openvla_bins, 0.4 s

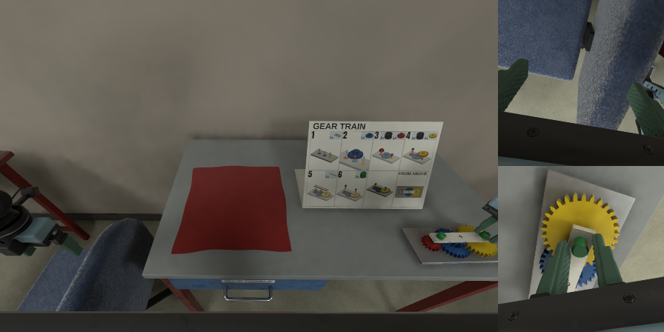R 678 193 589, -1 71 71, 51 61 -60, 26. L -493 212 521, 0 71 70, 100 0 0, 110. Base. Head 0 45. Camera 1428, 0 -71 -71

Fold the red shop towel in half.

124 115 115 128 128 128 60 134 124 131 128 134 134 255 128 128 128 128 128
